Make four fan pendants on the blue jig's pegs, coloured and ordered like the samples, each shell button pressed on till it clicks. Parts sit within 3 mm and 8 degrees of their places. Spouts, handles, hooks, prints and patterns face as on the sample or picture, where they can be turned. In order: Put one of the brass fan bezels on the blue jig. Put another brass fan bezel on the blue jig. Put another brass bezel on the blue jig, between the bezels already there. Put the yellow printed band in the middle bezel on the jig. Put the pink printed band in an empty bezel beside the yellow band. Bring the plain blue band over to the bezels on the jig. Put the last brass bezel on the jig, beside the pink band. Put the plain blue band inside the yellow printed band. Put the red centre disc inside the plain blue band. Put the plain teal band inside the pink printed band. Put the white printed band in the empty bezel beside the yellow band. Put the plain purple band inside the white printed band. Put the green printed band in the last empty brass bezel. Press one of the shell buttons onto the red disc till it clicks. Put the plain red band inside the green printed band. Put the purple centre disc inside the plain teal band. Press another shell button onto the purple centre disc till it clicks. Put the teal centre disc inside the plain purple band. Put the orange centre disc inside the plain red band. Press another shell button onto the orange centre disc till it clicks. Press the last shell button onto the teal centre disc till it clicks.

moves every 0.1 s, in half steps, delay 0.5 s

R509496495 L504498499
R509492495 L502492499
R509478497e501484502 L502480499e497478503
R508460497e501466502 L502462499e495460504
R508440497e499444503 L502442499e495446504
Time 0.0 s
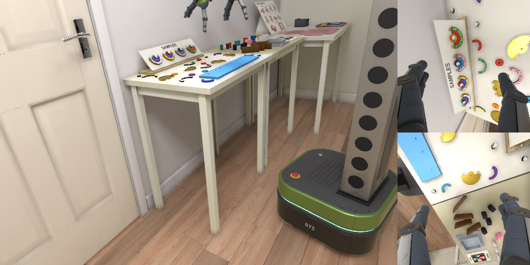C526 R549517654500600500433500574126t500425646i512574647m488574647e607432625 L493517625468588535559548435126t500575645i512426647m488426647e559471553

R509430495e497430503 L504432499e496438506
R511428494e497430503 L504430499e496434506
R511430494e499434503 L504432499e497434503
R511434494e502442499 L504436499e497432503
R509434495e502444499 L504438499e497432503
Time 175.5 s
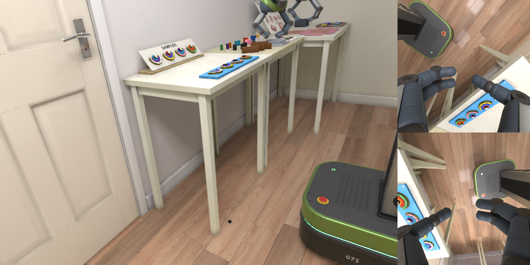C526 R616526574500600500579500438040t500471629i512528630m488528631e713472541 L563531500500600500400500497025t500522629i512479631m488480631e640474439

R500556500e501556498 L503556500e501556498
R501556498e501556498 L503556500e501556498
R501556498e501556498 L501556498e501556498
R501554498e501556498 L501554498e500556500
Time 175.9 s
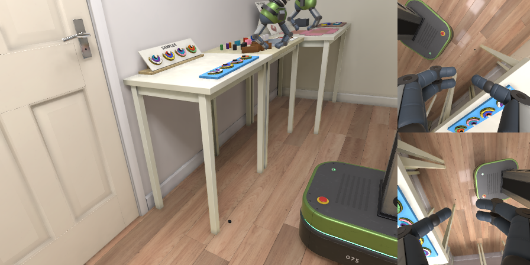C526 R616535573500600500579500438040t500471629i512528630m488528631e713480541 L563540500500600500400500497025t500522629i512479631m488480631e640482439

R501556498e501556498 L500556500e500556500
R500554500e501556498 L500554500e500556500
R500554500e501556498 L500552500e500556500
R500552500e501556498 L501552498e501556498
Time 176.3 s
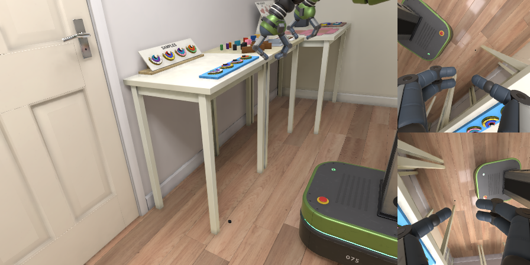C526 R616544574500600500579500438040t500471629i512528630m488528631e713489541 L563550500500600500400500497025t500522629i512479631m488480631e640491438

R501556498e501556498 L501556498e501556498
R501556498e501556498 L501556498e501556498
R501556498e501556498 L500556500e500556500
R502554501e501556498 L500554500e500556500
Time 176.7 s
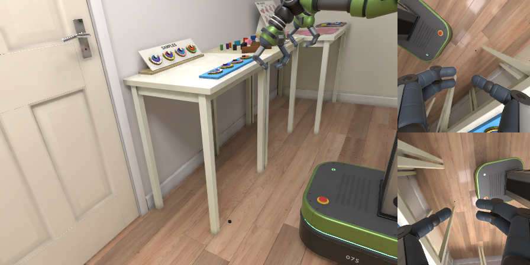C526 R616553574500600500579500438040t500471629i512528630m488528631e713498541 L563558500500600500400500497025t500522629i512479631m488480631e640500439

R502554501e501556498 L500554500e500556500
R500554500e501556498 L501554498e501556498
R501554498e501556498 L501554498e501556498
R501554498e500556500 L503554500e501556498
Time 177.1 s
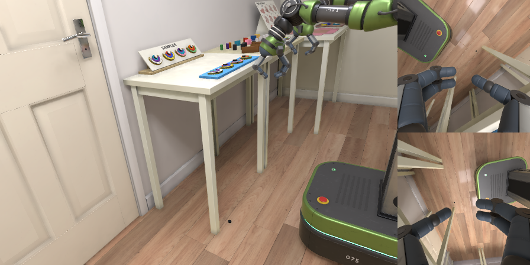C526 R616562574500600500579500438040t500471629i512528630m488528631e713506541 L563567500500600500400500497025t500522629i512479631m488480631e640508439

R501554498e501556498 L502554501e500556500
R500554500e501556498 L502554501e500556500
R500558500e501556498 L500556500e500556500
R500556500e501556498 L501556498e500556500
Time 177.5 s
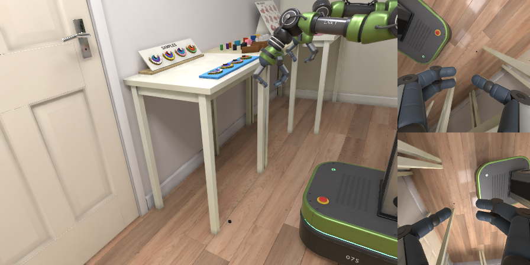C526 R616571574500600500579500438040t500471629i512528630m488528631e713515541 L563576500500600500400500497025t500522629i512479631m488480631e640517439

R500554500e501556498 L501556498e501556498
R501556498e501556498 L501556498e501556498
R501554498e501556498 L500554500e500556500
R501556498e501556498 L500556500e500556500
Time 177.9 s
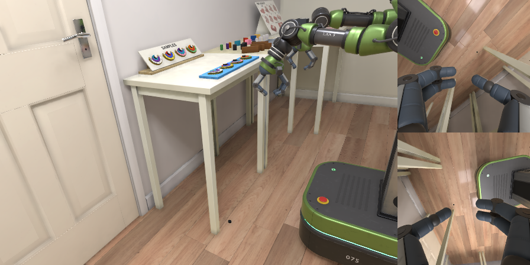C526 R616579574500600500579500438040t500471629i512528630m488528631e713524541 L563584500500600500400500497025t500522629i512479631m488480631e640526439

R500556500e501556498 L500556500e500556500
R500556500e501556498 L500556500e500556500
R500554500e501556498 L500554500e501556498
R500552500e501556498 L500552500e501556498
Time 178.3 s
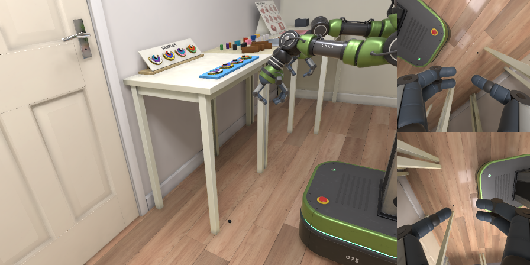C526 R616588574500600500579500438040t500471629i512528630m488528631e713533541 L563593500500600500400500497025t500522629i512479631m488480631e640534438

R501552498e501556498 L501552498e501556498
R501556498e501556498 L501556498e501556498
R501556498e501556498 L501556498e501556498
R502556501e501556498 L500556500e500556500
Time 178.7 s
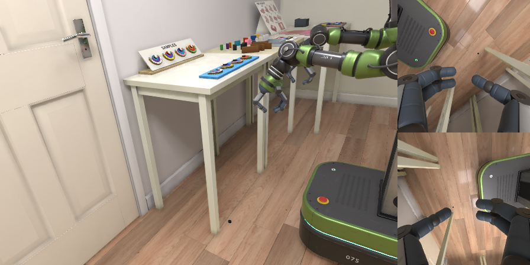C526 R616597574500600500579500438040t500471629i512528630m488528631e713541541 L563602500500600500400500497025t500522629i512479631m488480631e640543439

R500554500e501556498 L500554500e500556500
R500552500e501556498 L500552500e500556500
R500546500e500556500 L502546501e501556498
R500540500e501554498 L503540500e501554498
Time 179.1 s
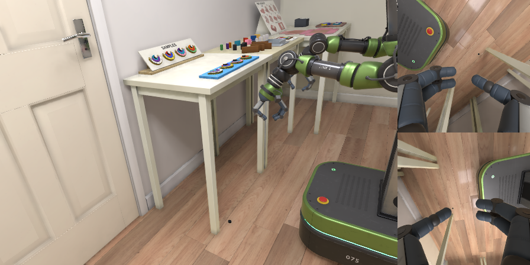C526 R616605573500600500579500438040t500471629i512528630m488528631e713550541 L563610500500600500400500497025t500522629i512479631m488480631e640552439

R500530500e501542498 L503530500e501542498
R501522498e501528498 L501522498e501528498
L500512500
hold
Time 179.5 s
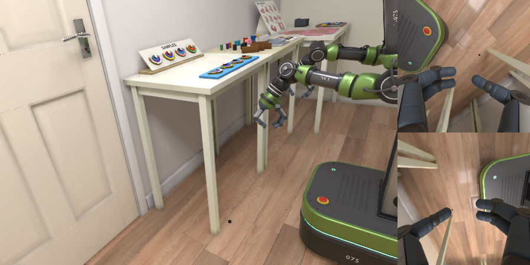C526 R616614574500600500579500438040t500471629i512528630m488528631e713559541 L563619500500600500400500497025t500522629i512479631m488480631e640561439

hold
hold
hold
hold
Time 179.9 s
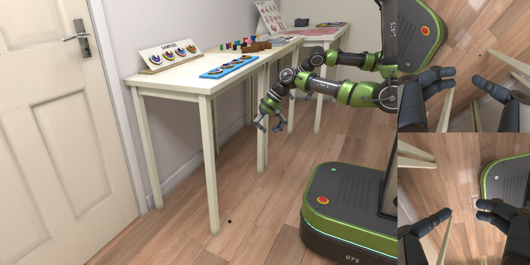C526 R616618574500600500579500438040t500471629i512528630m488528631e713566541 L563623500500600500400500497025t500522629i512479631m488480631e640568438

R500504500 L500504500
R500508500e501510498 L500510500e501510498
R500516500e501518498 L500518500e501518498
R500526500e501528498 L501526498e501528498
R500534500e501536498 L501534498e501536498
R500544500e501544498 L501542498e501544498
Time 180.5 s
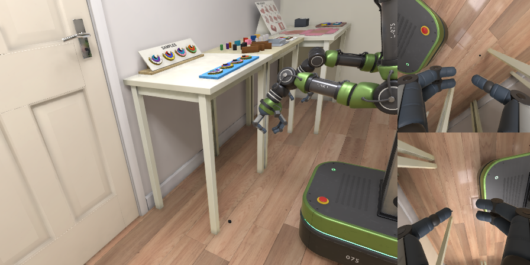C526 R616619573500600500579500438040t500471629i512528630m488528631e713567541 L563624500500600500400500497025t500522629i512479631m488480631e640568439

R500552500e501550498 L500552500e500550500
R500560500e501554498 L500560500e500554500
R500564500e501556498 L500566500e500556500
R500564500e501556498 L500564500e501556498
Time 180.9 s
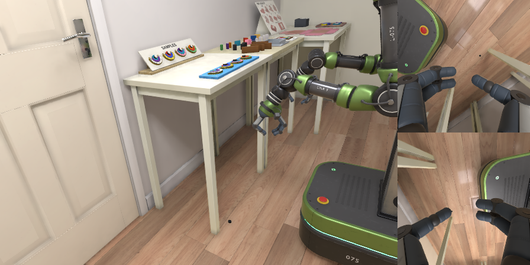C526 R616622574500600500579500438040t500471629i512528630m488528631e713569541 L563627500500600500400500497025t500522629i512479631m488480631e640570439

R501562498e501556498 L501562498e501556498
R501558498e501556498 L500558500e501556498
R503556500e501556498 L501556498e501556498
R502556501e501556498 L500556500e500556500
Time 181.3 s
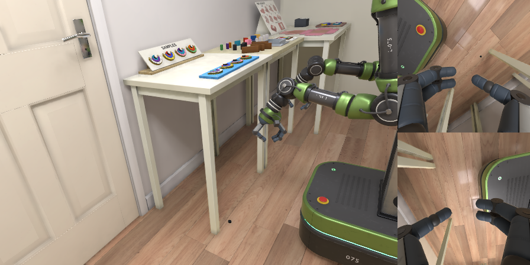C526 R616630574500600500579500438040t500471629i512528630m488528631e713576541 L563635500500600500400500497025t500522629i512479631m488480631e640578439

R500554500e501556498 L500554500e501556498
R500556500e501556498 L500554500e500556500
R500554500e500556500 L500554500e501556498
R500554500e501556498 L500552500e501556498
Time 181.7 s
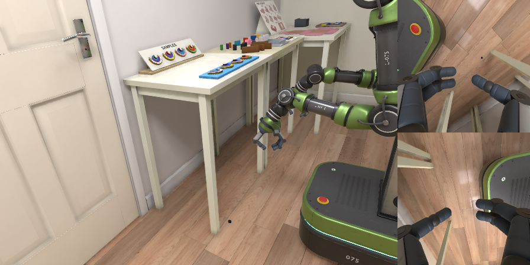C526 R616640574500600500579500438040t500471629i512528630m488528631e713585541 L563645500500600500400500497025t500522629i512479631m488480631e640586439

R500556500e501556498 L502556501e501556498
R501556498e501556498 L503556500e501556498
R501556498e501556498 L501556498e501556498
R501554498e501556498 L501554498e501556498
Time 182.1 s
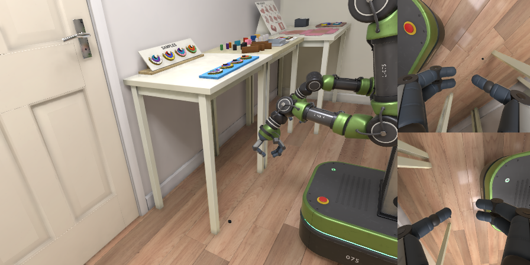C526 R616649574500600500579500438040t500471629i512528630m488528631e713593541 L563654500500600500400500497025t500522629i512479631m488480631e640595439

R500554500e501556498 L500554500e500556500
R500554500e501556498 L500554500e500556500
R500554500e501556498 L500554500e500556500
R500554500e501556498 L500554500e500556500
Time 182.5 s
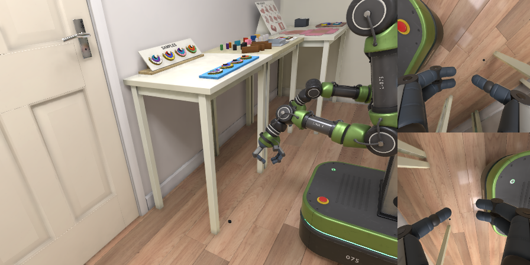C526 R616657574500600500579500438040t500471629i512528630m488528631e713602541 L563662500500600500400500497025t500522629i512479631m488480631e640604439

R500554500e501556498 L500554500e500556500
R500554500e501556498 L500554500e500556500
R500558500e501556498 L500558500e501556498
R500558500e501556498 L500558500e501556498
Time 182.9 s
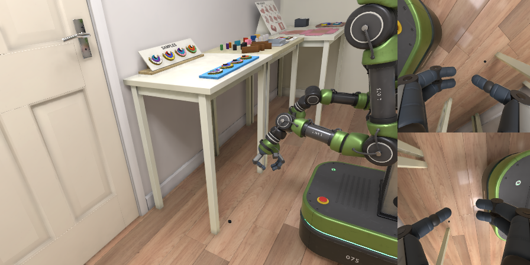C526 R616666574500600500579500438040t500471629i512528630m488528631e713611541 L563671500500600500400500497025t500522629i512479631m488480631e640613439

R500556500e501556498 L500556500e501556498
R500554500e501556498 L500554500e501556498
R500554500e501556498 L500554500e501556498
R501554498e501556498 L500554500e501556498
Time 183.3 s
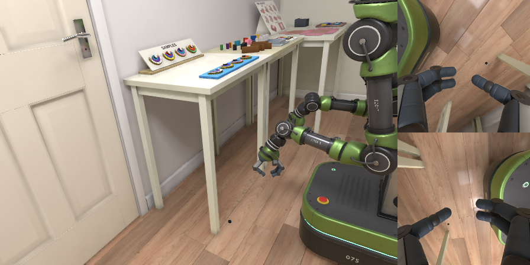C526 R616675574500600500579500438040t500471629i512528630m488528631e713619541 L563680500500600500400500497025t500522629i512479631m488480631e640621439

R501556498e501556498 L500556500e501556498
R501556498e501556498 L500556500e501556498
R500556500e501556498 L500556500e501556498
R500554500e501556498 L500554500e501556498
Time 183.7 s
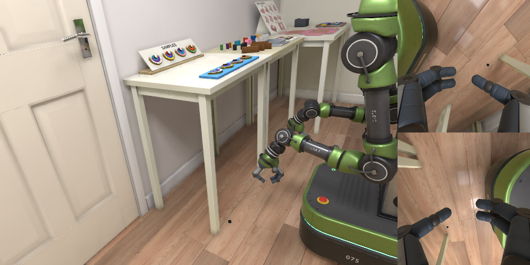C526 R616683574500600500579500438040t500471629i512528630m488528631e713628541 L563688500500600500400500497025t500522629i512479631m488480631e640630439

R500554500e501556498 L501554498e501556498
R500554500e501556498 L501554498e501556498
R500554500e501556498 L501554498e501556498
R500554500e501556498 L500554500e500556500
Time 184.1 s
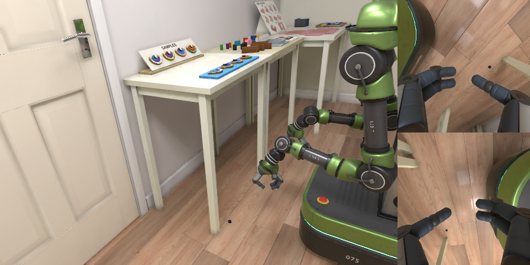C526 R616692573500600500579500438040t500471629i512528630m488528631e713637541 L563697500500600500400500497025t500522629i512479631m488480631e640639439

R500556500e501556498 L500556500e500556500
R500554500e501556498 L500554500e500556500
R500554500e501556498 L500554500e500556500
R500548500e501556498 L500548500e500556500
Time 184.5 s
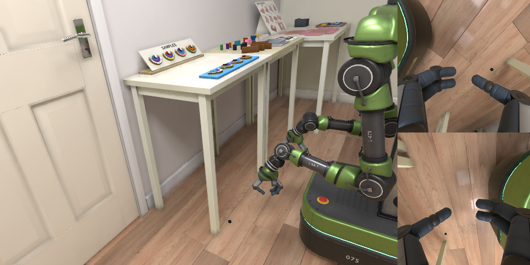C526 R616701574500600500579500438040t500471629i512528630m488528631e713645541 L563706500500600500400500497025t500522629i512479631m488480631e640647439

R500542500e500554500 L502542501e500554500
R500532500e500544500 L502532501e500544500
R500522500e501530498 L500524500e500530500
R500514500e501516498 L500514500e500516500
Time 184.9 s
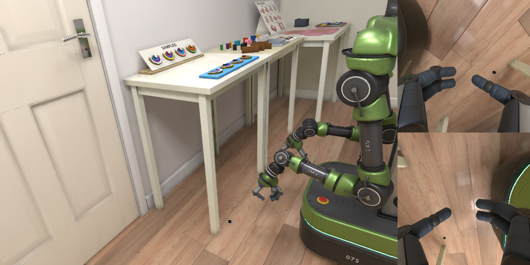C526 R616709574500600500579500438040t500471629i512528630m488528631e713654541 L563714500500600500400500497025t500522629i512479631m488480631e640656439

hold
hold
hold
hold
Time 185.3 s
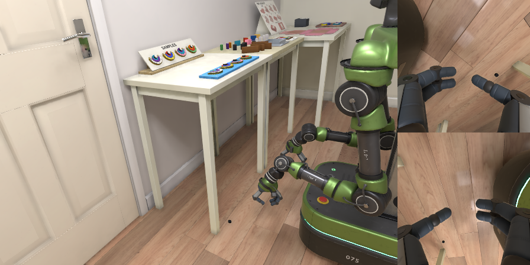C526 R616716574500600500579500438040t500471629i512528630m488528631e713663541 L563721500500600500400500497025t500522629i512479631m488480631e640664439

hold
B507500500
B520500500
B533500500
B537500500
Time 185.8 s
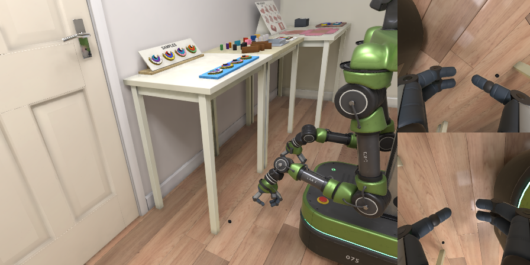C526 R616717574500600500579500438040t500471629i512528630m488528631e713665541 L563722500500600500400500497025t500522629i512479631m488480631e640666439

B530500500
B515500500
hold
hold
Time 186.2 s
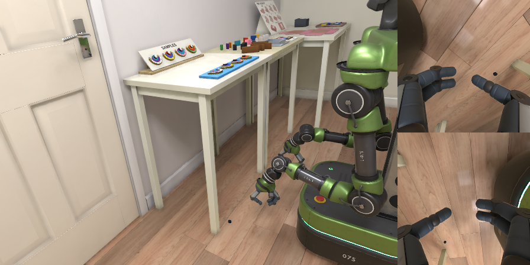C526 R612717576500600500579500438040t500471629i512528630m488528631e710664543 L559722503500600500400500497025t500522629i512479631m488480631e638666440

hold
hold
hold
hold
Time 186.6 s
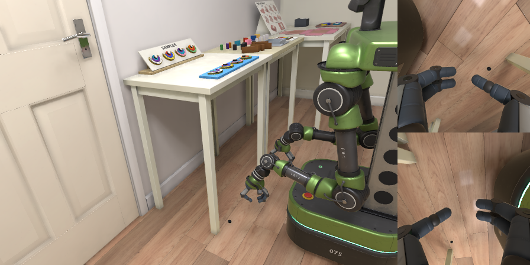C526 R603717582501600500579499438040t500471629i512528630m488528631e700665549 L550722509501600500400501497025t500522629i512479631m488480631e627666447

L497502500
L492506504
L478518509
L462534517
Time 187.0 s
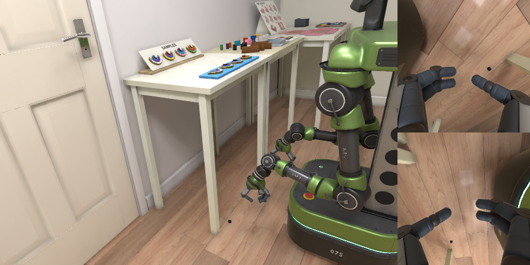C526 R603717582500600500579500438040t500471629i512528630m488528631e700665549 L551722508500600500400500497025t500522629i512479631m488480631e628666447

L441556528
L422578536
L407602543
L398618545
L396630547
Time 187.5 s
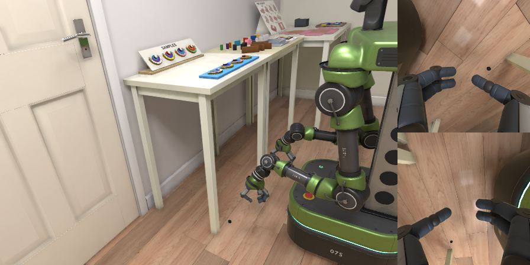C526 R603717582500600500579500438040t500471629i512528630m488528631e700665549 L550723509500600500400500497025t500522629i512479631m488480631e627667448

L400634545
L414624540
L430604532500500503500
L453572522
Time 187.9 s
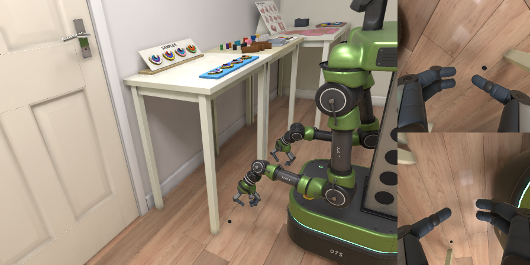C526 R603717582500600500579500438040t500471629i512528630m488528631e700665549 L539734514501600500400501497025t500522629i512479631m488480631e619669457

L470544513
hold
hold
hold
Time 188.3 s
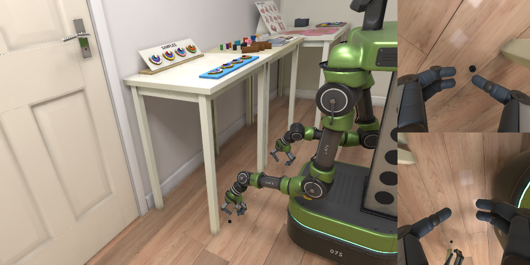C526 R603717582500600500579500438040t500471629i512528630m488528631e700665549 L523754521501600500400501497025t500522629i512479631m488480631e603669471

L500500500
hold
hold
L502506501
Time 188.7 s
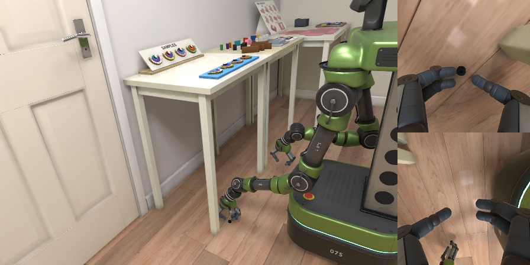C526 R603717582500600500579500438040t500471629i512528630m488528631e700665549 L517764524500600500400500497025t500522629i512479631m488480631e594667478

L500514503
L500518503
L500518503
L502516501
L500512500
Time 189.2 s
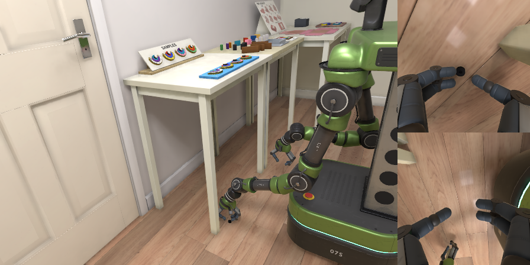C526 R603717582500600500579500438040t500471629i512528630m488528631e700665549 L517764524500600500400500497025t500522629i512479631m488480631e594667478

L500508500
hold
hold
Lt500496500i500505500m500505500
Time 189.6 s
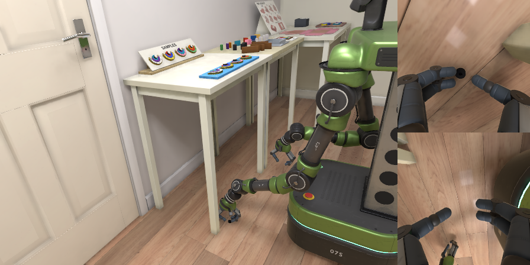C526 R603717582500600500579500438040t500471629i512528630m488528631e700665549 L517767524500600500400500497025t500522629i512479631m488480631e592666479

Lt500495500
Lt500495500i500505500m500505500
Lt500495500i500505500m500506500
Lt500495500i500505500m500505500
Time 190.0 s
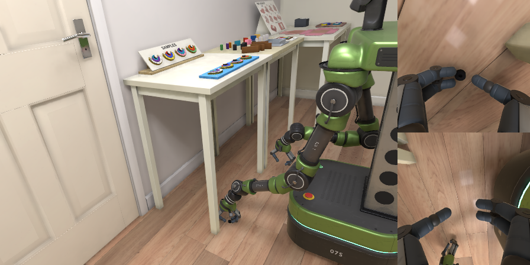C526 R603717582500600500579500438040t500471629i512528630m488528631e700665549 L517769524500600500400500497025t500522629i512479631m488480631e591666480

Lt500495500i500505500m500506500
Lt500501500i500501500m500506500
Lt500498498i500502498m500502498
Lt500494496i500505497m500504497
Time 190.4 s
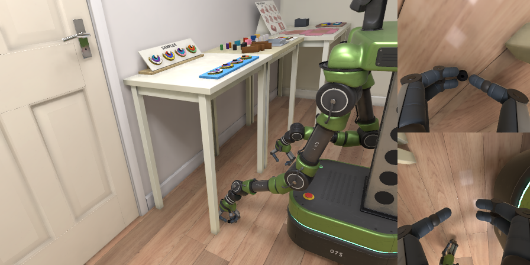C526 R603717582500600500579500438040t500471629i512528630m488528631e700665549 L517769524500600500400500497015t500517629i512484631m488485631e591666480

Lt500491495i500506497m500504496
Li500506497
Lm500505497
Lt500497499i500505497m500504497
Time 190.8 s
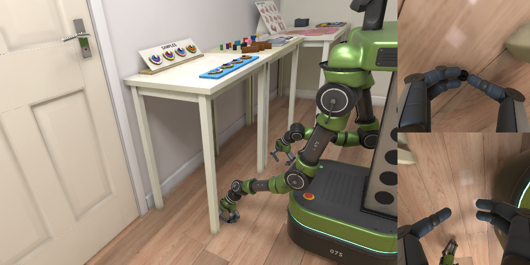C526 R603717582500600500579500438040t500471629i512528630m488528631e700665549 L517768524500600500400500497010t500515630i512487632m488489632e591666480

Lt500497499i500506497
Lt500496499
Lt500495498i500508496m500502499
hold
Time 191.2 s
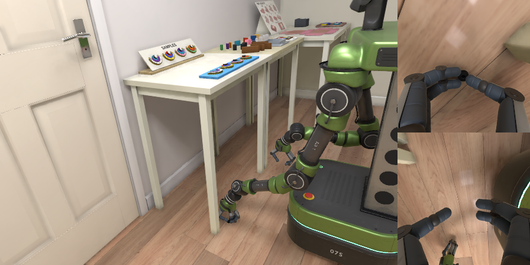C526 R603717582500600500579500438040t500471629i512528630m488528631e700665549 L517768524500600500400500497006t500511627i512487631m488489631e591666480

Lt500494497i500509495m500503498
hold
Lt500495498i500507496m500503499
Lt500498500i500503499m500501500
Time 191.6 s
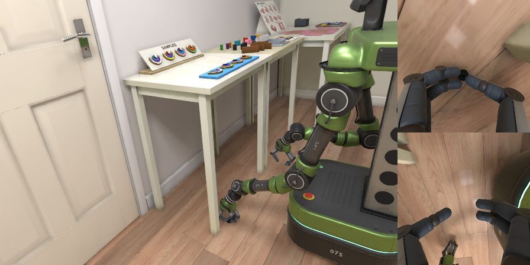C526 R603717582500600500579500438040t500471629i512528630m488528631e700665549 L517768524500600500400500497005t500511627i512486631m488491630e591666480

Lt500501500i500499500m500499500
Lt500503500i500498500m500498500
Lt500504501i500496500m500496500
Lt500506501i500495500m500495500
Lt500510501i500494499m500490500
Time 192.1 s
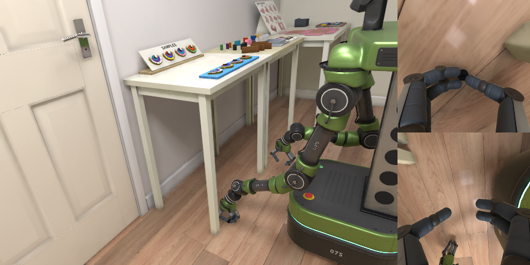C526 R603717582500600500579500438040t500471629i512528630m488528631e700665549 L517768524500600500400500497005t500511627i512486632m488491630e591666480

Lt500511502
Lm500494501
Lt500502502
Lt500499501
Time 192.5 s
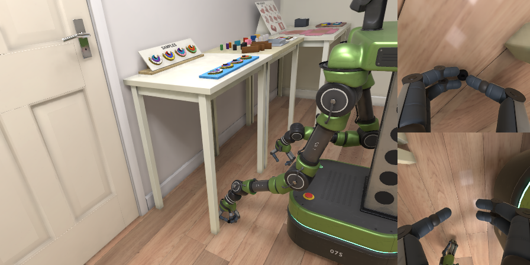C526 R603717582500600500579500438040t500471629i512528630m488528631e700665549 L517769524500600500400500497009t500513627i512484632m488489630e591666480

Lt500498500m500499500
hold
hold
L497498498
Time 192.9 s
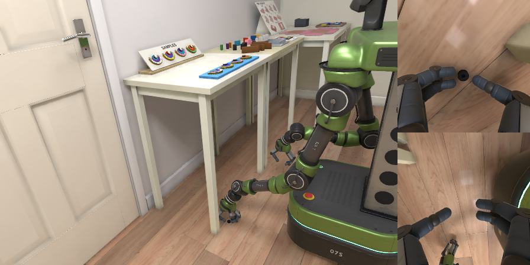C526 R603717582500600500579500438040t500471629i512528630m488528631e700665549 L517769524500600500400500497027t500524629i512478631m488480630e591666480

L495498496t500496500i500505500m500504500
Lt500495500m500505500
L497500498t500495500i500505500m500505500
Lt500495500i500505500m500505500
Lt500495500i500505500m500505500
Lt500495500i500505500m500505500
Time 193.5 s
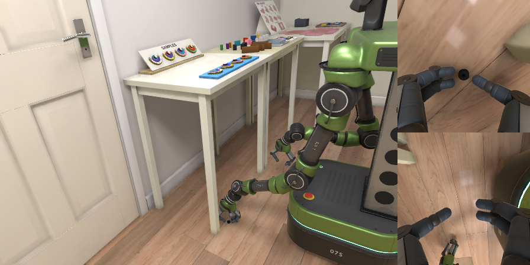C526 R603717582500600500579500438040t500471629i512528630m488528631e700665549 L517769524500600500400500497027t500523629i512478631m488479631e591666480

Lt500495500i500505500m500505500
L500498500t500501500i500500499m500505500
Lt500499499i500502498m500501499
Lt500495497i500505497m500503498
